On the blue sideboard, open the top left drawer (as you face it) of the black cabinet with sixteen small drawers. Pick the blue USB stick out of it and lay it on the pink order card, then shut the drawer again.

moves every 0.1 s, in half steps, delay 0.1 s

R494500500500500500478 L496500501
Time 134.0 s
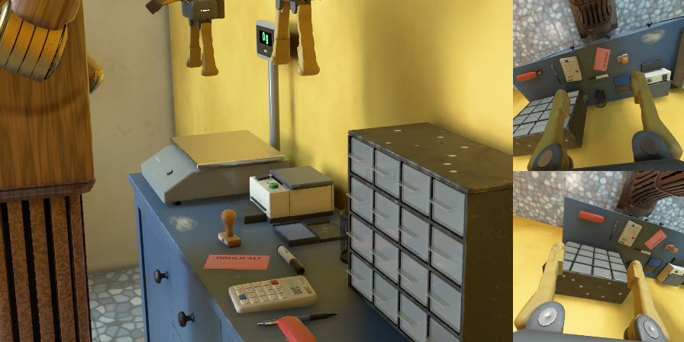C515 R513546555500600501469499595100e444463584 L473560649500600501469499595100e417468689

R501508510500500497500 L492498509
R508524528500500494500 L486498527
R517548554504500489500 L479498549
R525566576504500486500 L476498568
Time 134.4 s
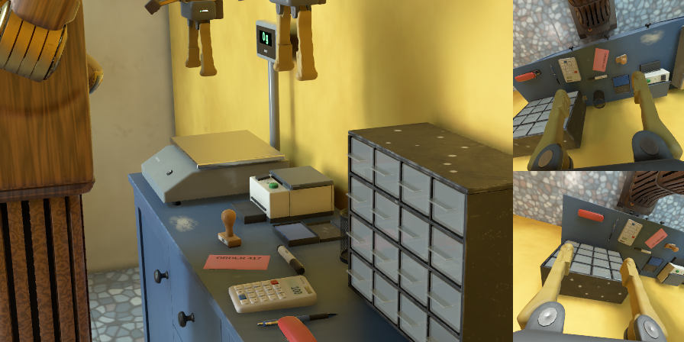C515 R514549558502600501469499595078e444463585 L472560653500600501469499595100e415467692

R529580590506500482500 L471498580
R533586598506500479500 L467498588
R533590601506500479500 L465498595e491510576
R534590602506500479500 L465498598e488512578
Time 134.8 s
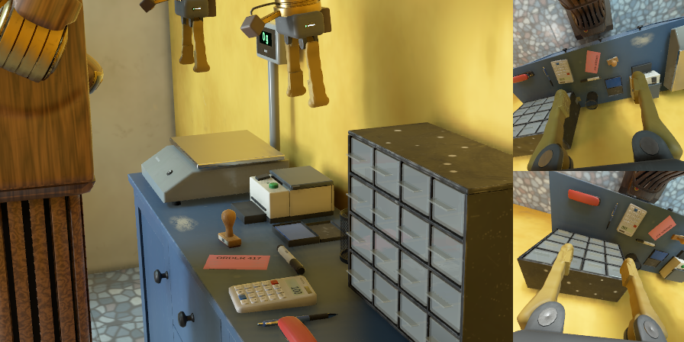C515 R520563574512599504469500595078e448466590 L467560667500600500469500595100e409464702

R534590602506500479500 L465498601e488514578
R534590602508500478500 L466498599e487516574
R534590599508500478500 L467498594e486518570
R533588598509502479500 L467498588
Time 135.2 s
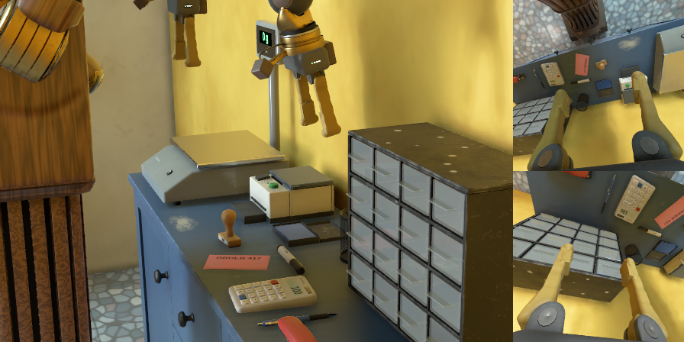C515 R526578590523597507469500595078e454471594 L462560683500600500469500595100e401464714

R530578588506502482500 L471498580
R524564572506500485500 L473498570
R516542550504500489500 L479498549
L486498527
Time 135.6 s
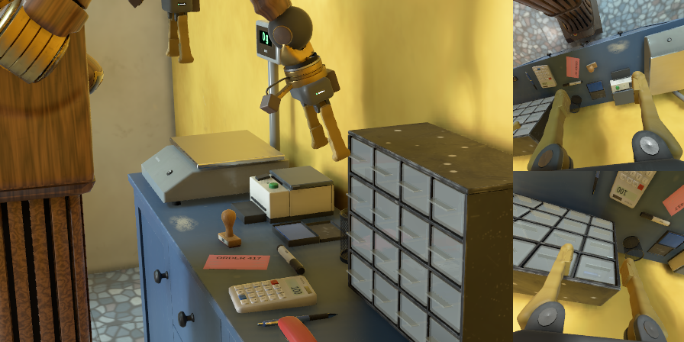C515 R531590604531594510469500595078e460478597 L458560696500600500469500595100e394465722

R501508507
hold
R497500497502500499500
hold
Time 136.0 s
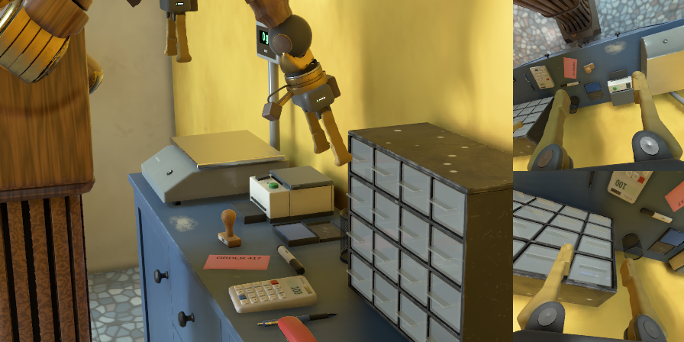C515 R531591605532594510469500595078e461478596 L458560697500600500469500595100e394465723

hold
hold
hold
R493498495 L495496497
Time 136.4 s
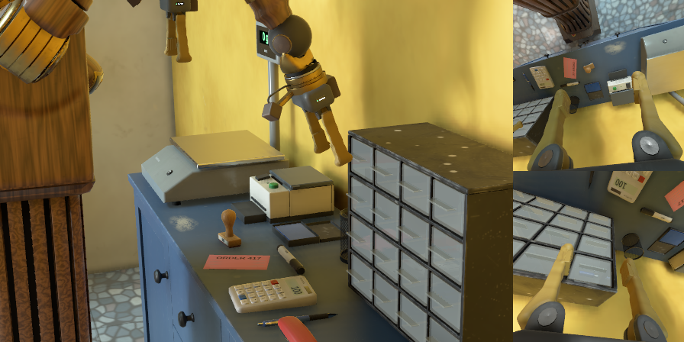C515 R531591605532594511469500595078e461478596 L458560697500600500469499595100e394465722

hold
hold
R496498495
R496498495 L496498498
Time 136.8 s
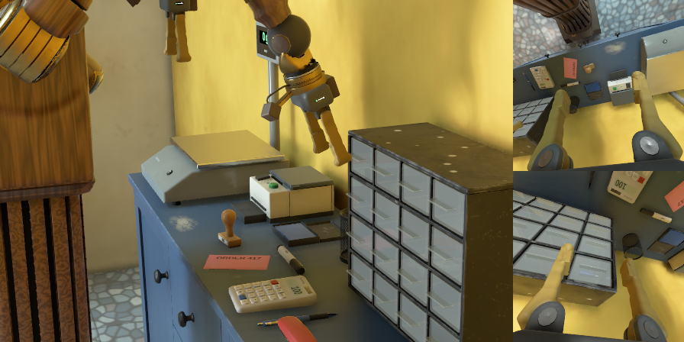C515 R531591605532594511469500595078e461478596 L457559696500600500469499595100e393465722

hold
hold
R507504499
R519512504
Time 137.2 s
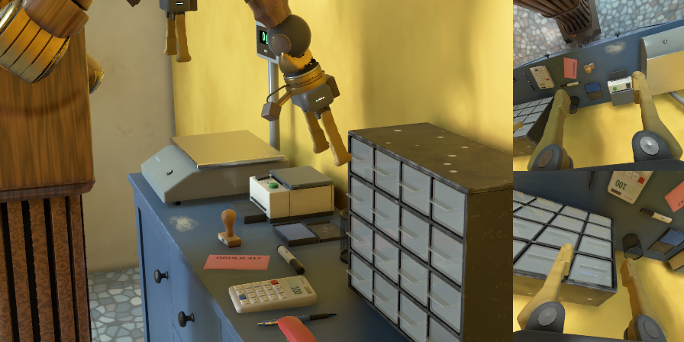C515 R531591604532594511469500595078e461478596 L457559696500600500469499595100e393465722

R529518507
R533520508
R531520508
R528516508
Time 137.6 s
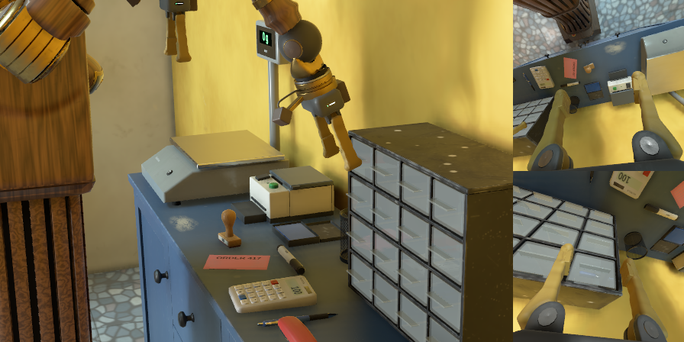C515 R537594606532594510469500595078e465483598 L457559696500600500469499595100e393465722

R518512503
hold
hold
R497498497500500497469
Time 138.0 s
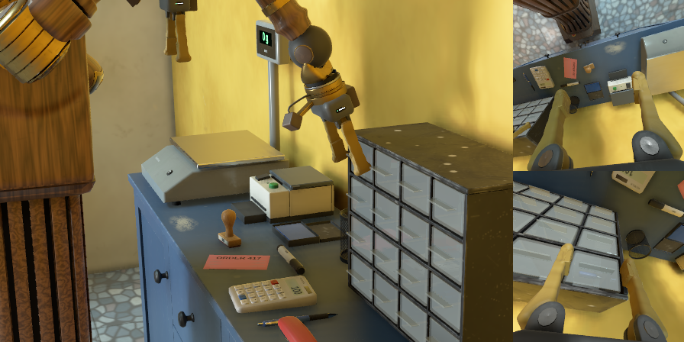C515 R539596607532594510469500595078e467485599 L458559696500600500469499595100e393465722

hold
hold
hold
R496498495500502500500
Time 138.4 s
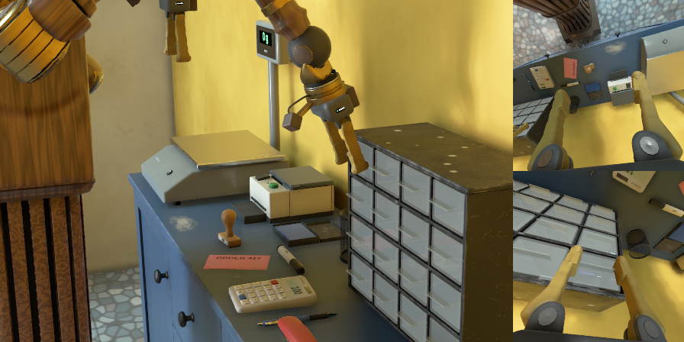C515 R539596607533594511469500595052e467485599 L457559696500600500469500595100e393465722

hold
R496498495500502500494
hold
hold
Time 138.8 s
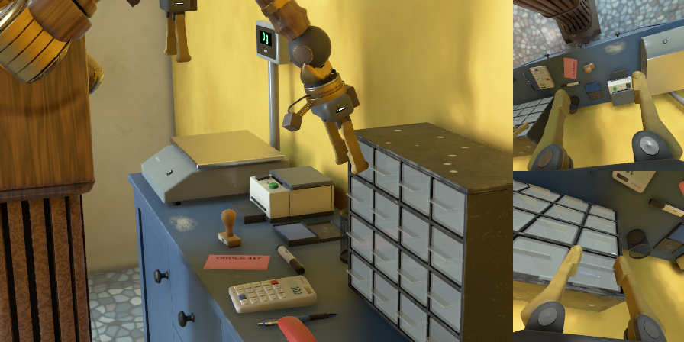C515 R539596607533594511469500595052e467485599 L457559696500600500469499595100e393465722

hold
hold
R477498491
R457498484e505510509
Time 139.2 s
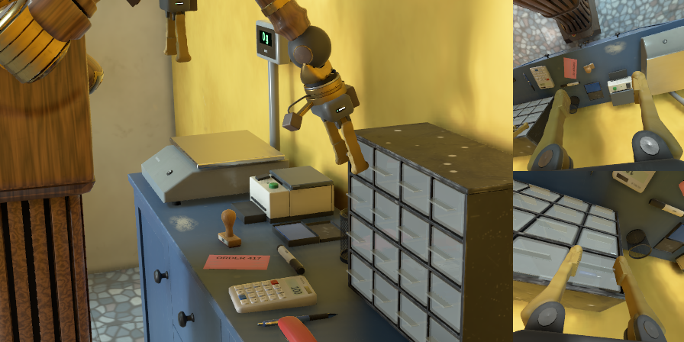C515 R539596607533594510469500595052e467485599 L458559696500600500469499595100e393465722

R435498476
R421498472
R417498470
R416500472
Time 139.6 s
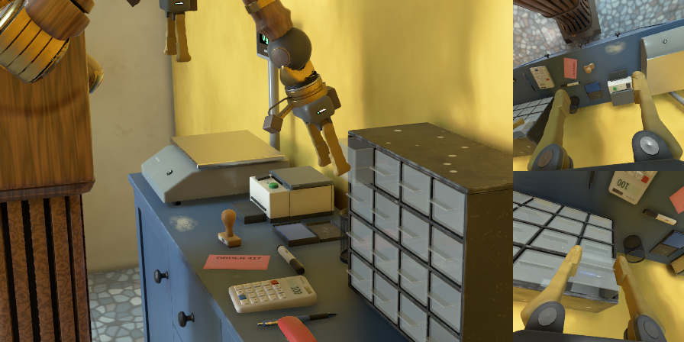C515 R528596603534594510469501595052e464479592 L457559696500600500469499595100e394465722

R416500472
R416500472
R423500474
R437500478
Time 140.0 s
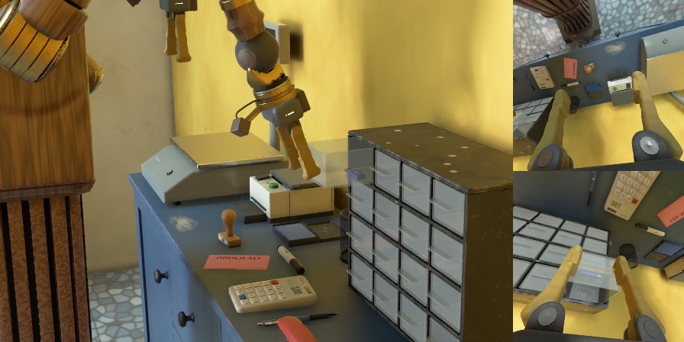C515 R515596599534594510469501595052e461474582 L457559696500600500469499595100e394465722

R456500485503500503500
hold
hold
hold
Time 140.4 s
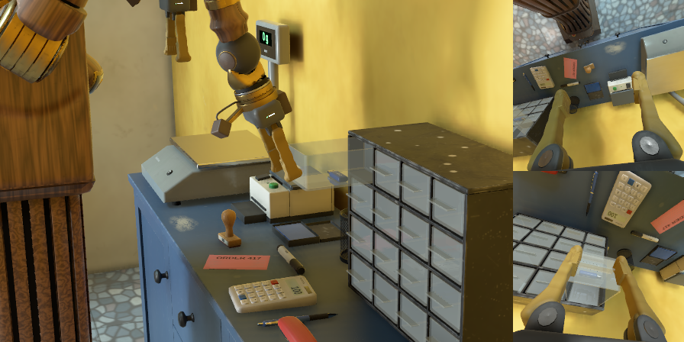C515 R510596598533594509469501595052e461473578 L457559696500600500469500595100e394465722

hold
hold
R496500498503500500517
hold
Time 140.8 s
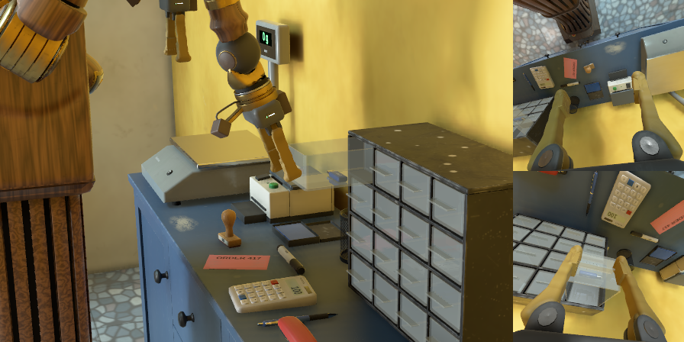C515 R510596598533594509469501595055e461473578 L457559696500600500469500595100e394465722

hold
R497500497501500502500
R495496497
R493484495498492501500
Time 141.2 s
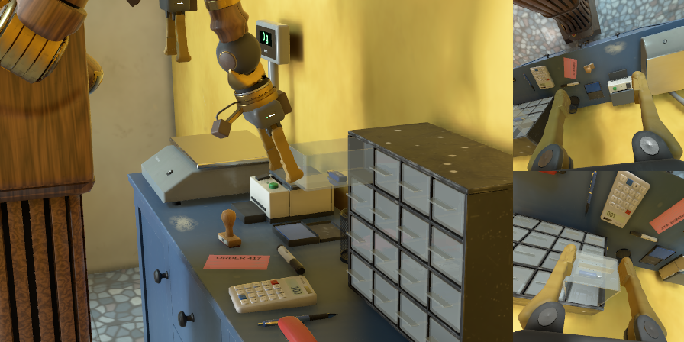C515 R510596598532594511469500595069e461473577 L457559696500600500469499595100e393465722

R490468495496482501500
R486448493493470504500
R485436494491460505460
R490438495490454506500
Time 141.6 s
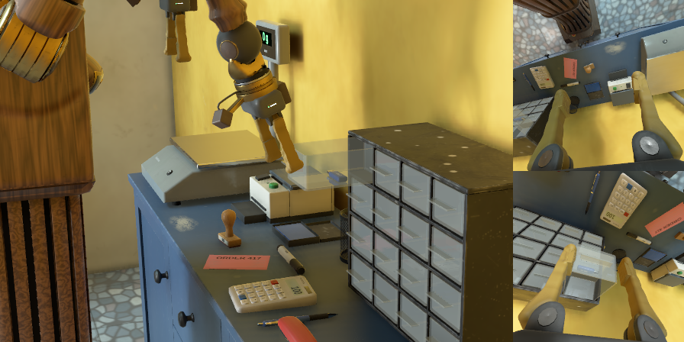C515 R509589598530595512456502590069e454468581 L457559696500600501469499595100e394465722

R499448498488452505500
R510464499488452505500
R517476501488450505500e522522542
R522486505490450506500e537532537
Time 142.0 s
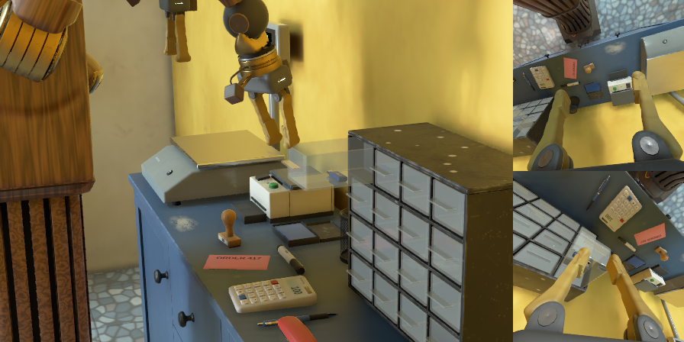C515 R510582598523596513433506574029e449466585 L457559696500600501469499595100e394465722

R525492505490450506500e546536532
R529496507490452506500e552540524
R531500505488452505500
R531502505488452505500
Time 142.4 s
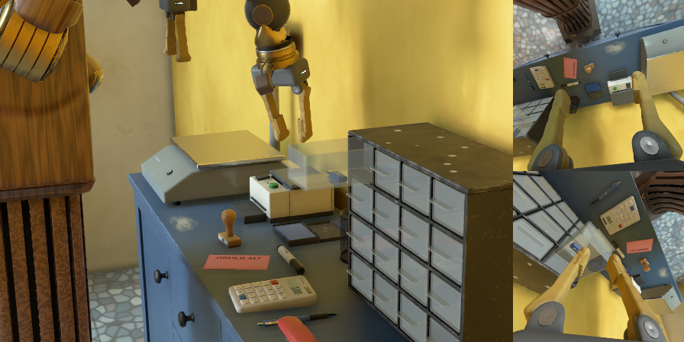C515 R515581599516598513415507552029e453468587 L457559696500600500469499595100e393465722

R531502505488452505500
R532502507490450506500
R532502507490450506500
R532502507488450505500
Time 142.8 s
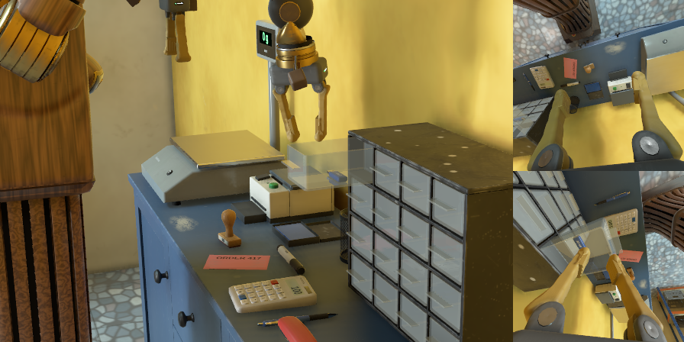C515 R521582600509599510403506525029e458472588 L457559696500600500469500595100e393465722

R532500507488452505500
R531500508490452503500
R532500507491452505500
R531502505491452505500
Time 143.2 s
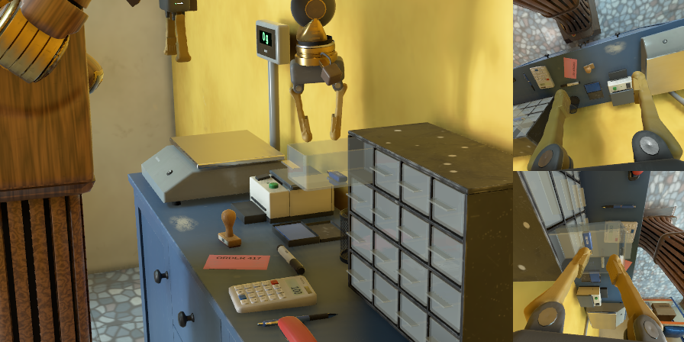C515 R527582602504600506400504497029e463477588 L457559697500600500469500595100e393465722

R529502504490454506500
R525500505490460503500
R518500503493468504500
R508500501496480501500
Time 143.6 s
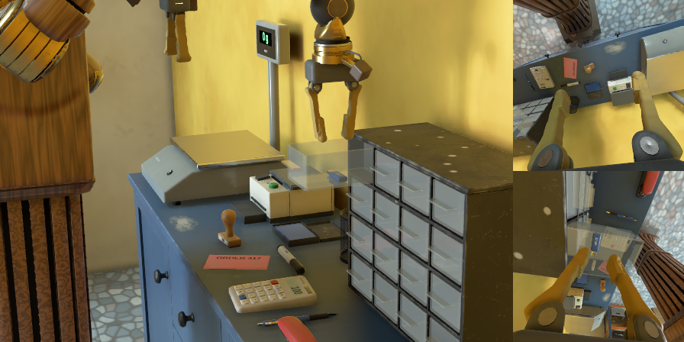C515 R532583603500600501404500474029e467481589 L457559696500600500469500595100e393465722

hold
R497498500
hold
hold
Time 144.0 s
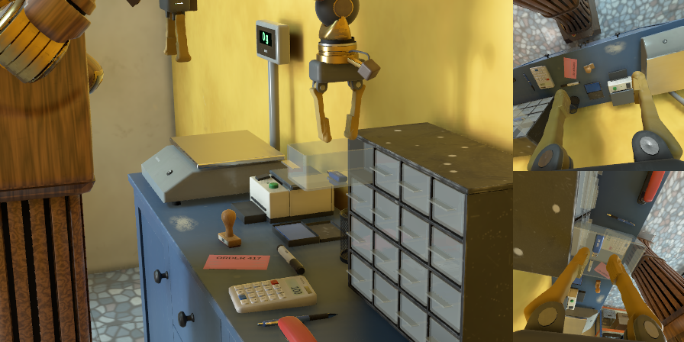C515 R533583603500600500405500469029e467482589 L457559696500600500469499595100e394465722

hold
L496498498
hold
R494498500
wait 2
R496524501
R496552501
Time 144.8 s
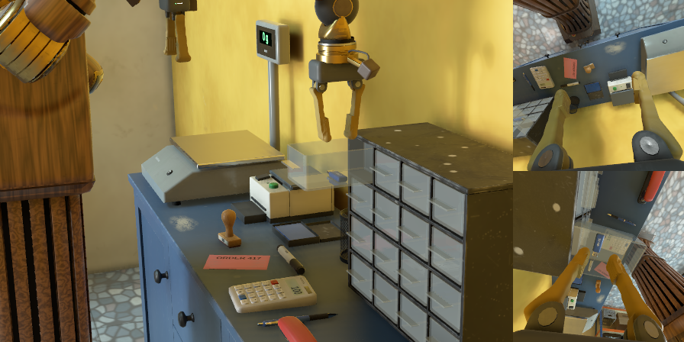C515 R533583603500600500405500470029e467482589 L457559696500600500469499595100e393465722

R494580502e552578521
R496588501e552584521
R496576501500498500500e548580520
R494556500
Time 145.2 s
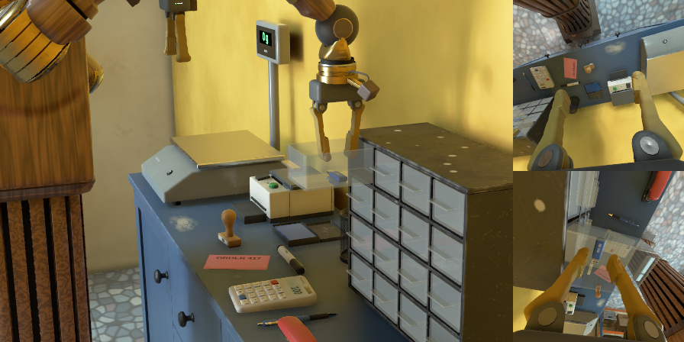C515 R533595604500600500405500470029e472489591 L457559696500600500469499595100e393465722

R494530500
hold
hold
R496504498500500500490
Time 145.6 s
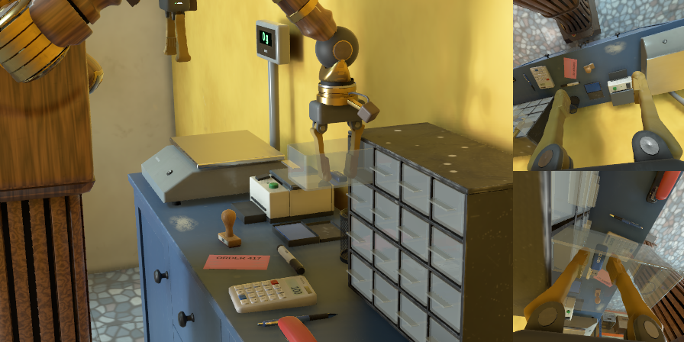C515 R533600604500600500405500469029e474491591 L457559696500600500469500595100e393465722

R496504498500500500490
R496504498500500500490
R496502498500500500494
hold
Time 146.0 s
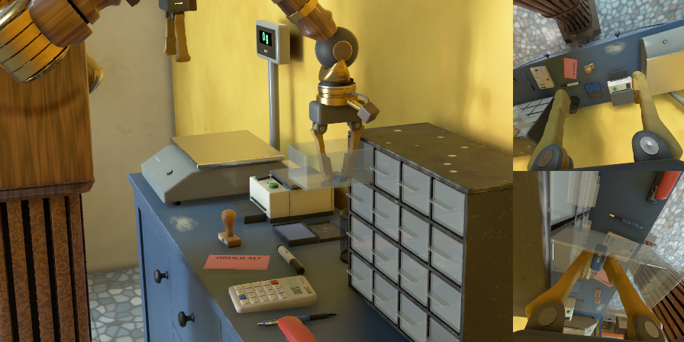C515 R533600604500600500405500469017e474492591 L457559696500600500469500595100e393465722

hold
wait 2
R496480498
R496454498
R496422498
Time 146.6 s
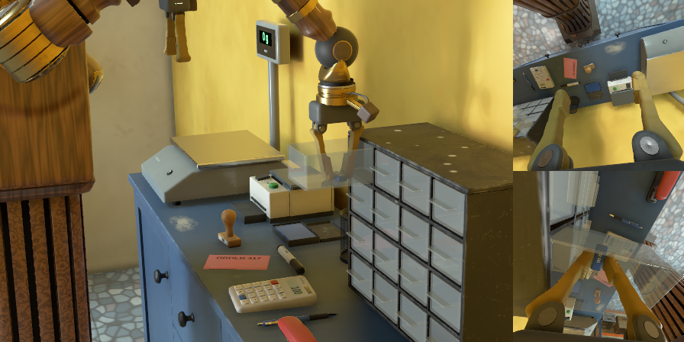C515 R533598604500600500405500469017e473490591 L458559696500600500469499595100e393465722

R494406500
R494408500
R496424498
R496450498
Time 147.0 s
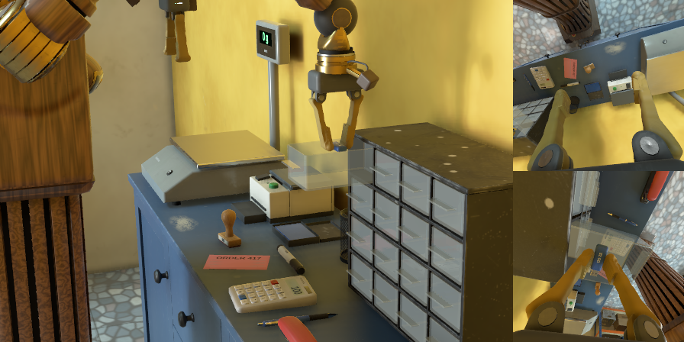C515 R532584604500600500405500469017e468483590 L457559696500600500469499595100e393465722

hold
hold
hold
hold
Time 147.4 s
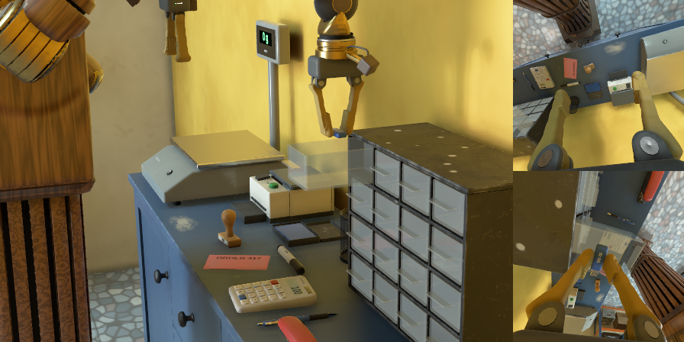C515 R532581604500600500405500469017e467481589 L457559696500600500469499595100e393465722

hold
Re532536488
Re538538465
Re543540443
Re547546434
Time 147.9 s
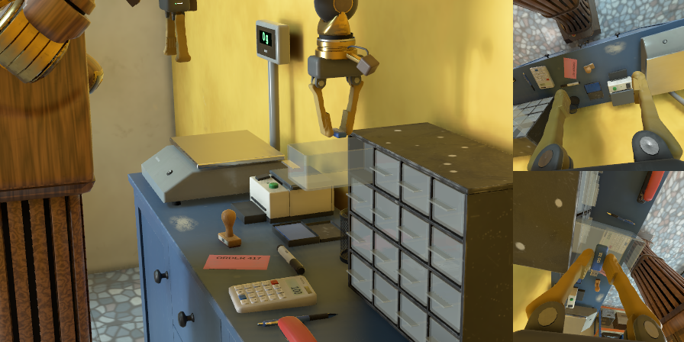C515 R532581604500600500405500469017e468481584 L457559697500600500469500595100e393465722

Re545552433
Re545558436
Re545564438
Re545570441
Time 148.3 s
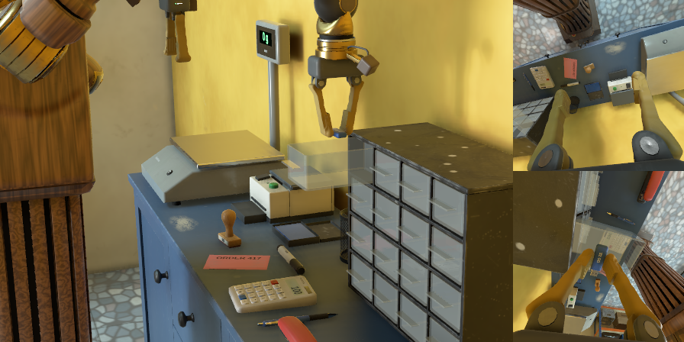C515 R532581604500600500405500469017e471485571 L457559696500600500469500595100e393465722

Re544576444
Re544580450
R490498503e538570468
R476498521
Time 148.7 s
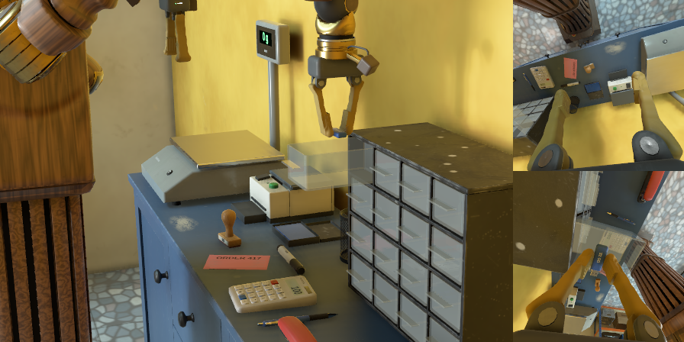C515 R532581604500600500405500469017e475493558 L457559696500600500469500595100e393465722

R454500544
R431500574
R414502594
R405512601
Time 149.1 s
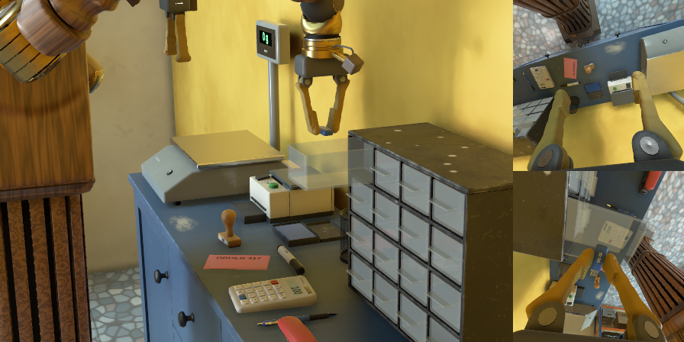C515 R522582616500600500405500469017e474490562 L457559696500600501469499595100e394465722

R404526603
R407544600
R410560595e520532598
R415576588e524546600
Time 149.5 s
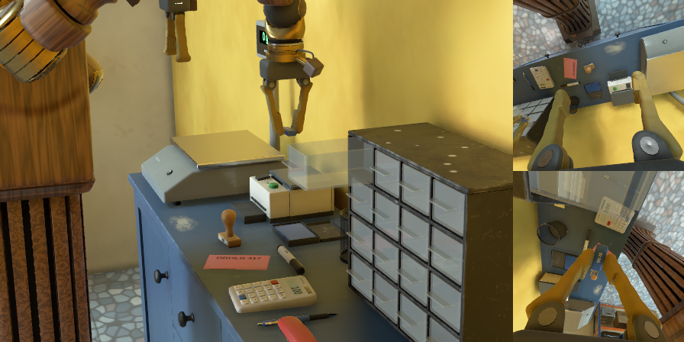C515 R509587631500600499405500469017e474488575 L457559696500600501469499595100e394465722

R422588582e524558600
R427598575502500499500e524568603
R432604571
R436610567
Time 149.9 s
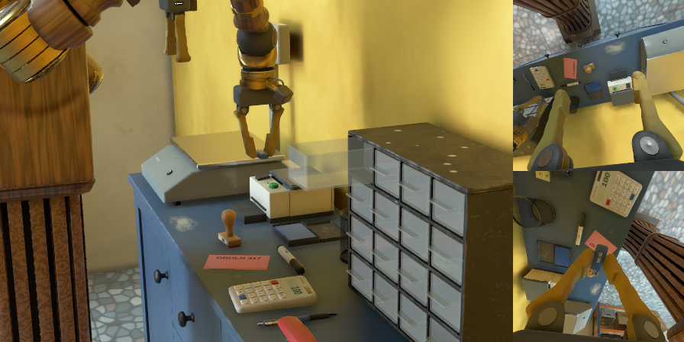C515 R496605645500600499405500469017e475493592 L457559696500600501469499595100e393465722

R443616559
R452624549
R463628537e522624566
R472632526e523634549
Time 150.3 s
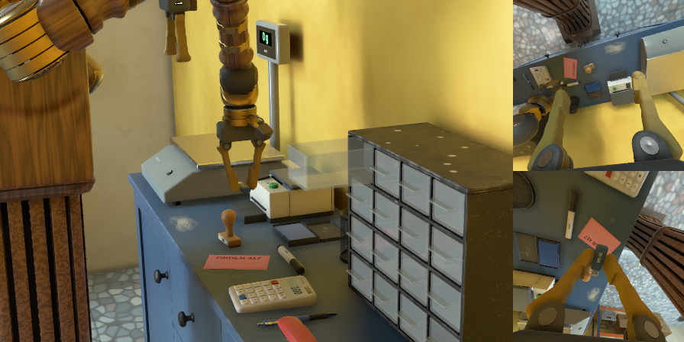C515 R489623652500600499405500469017e475506608 L457559697500600501469499595100e393465722

R482626516
R488606505
R493578501
R494542500
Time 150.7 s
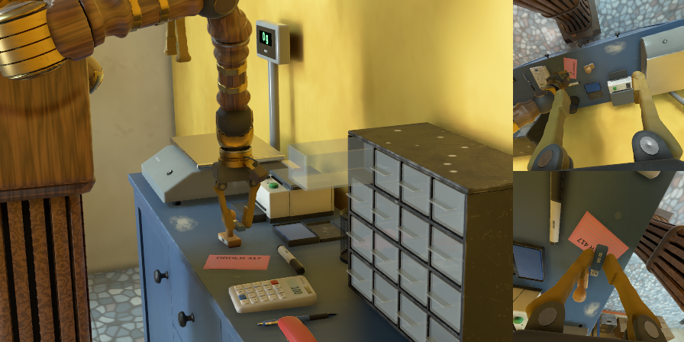C515 R487643654500600500405500469017e476521614 L457559696500600500469499595100e393465722

R496518498
hold
hold
hold
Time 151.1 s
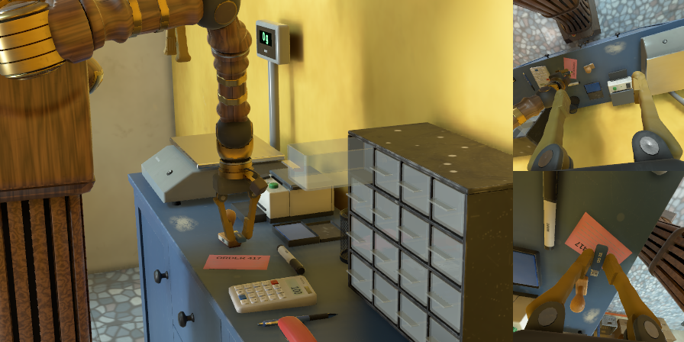C515 R487645654500600500405500469017e476523615 L457559696500600500469499595100e393465722

R494516500
R493536501
R493554501
R494558502
R494550500
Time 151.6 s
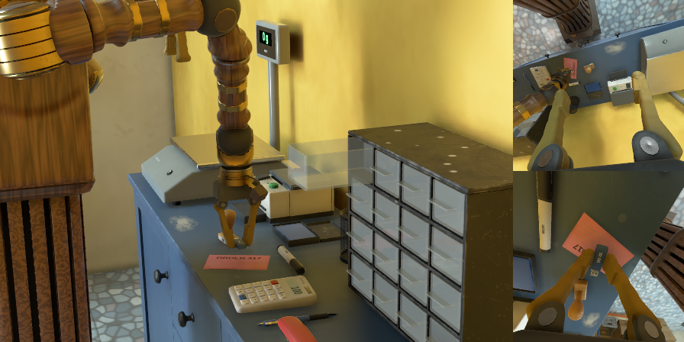C515 R487651654500600500405500469017e476530616 L457559696500600500469499595100e393465722

R494536500502500499513
R494520500
hold
hold
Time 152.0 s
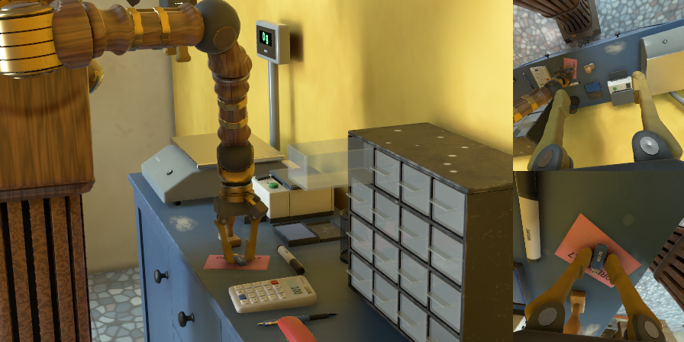C515 R487657654500600500405500469030e476535617 L457559696500600500469499595100e393465722

hold
hold
Re513536476
Re520544462
Re525552450
